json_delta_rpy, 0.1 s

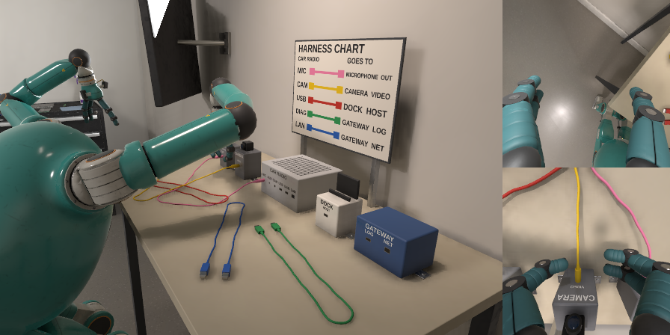R 541 -63 72, -4 1 -100, 15 99 0, 46, tips 0 -33 130, 12 31 131, -12 31 130. L 340 419 165, 24 9 -97, 33 -94 0, 126, tips 0 75 145, 12 -74 147, -12 -74 147. Base. Camera -184 -991 432, 65 69 -31, 73 -68 0

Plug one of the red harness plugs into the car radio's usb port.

{"right": {"position": {"x": -14.6, "y": 13.1, "z": 0.5}, "rotation": {"roll": 0.0, "pitch": -0.1, "yaw": 4.0}, "grip": 0.38}}
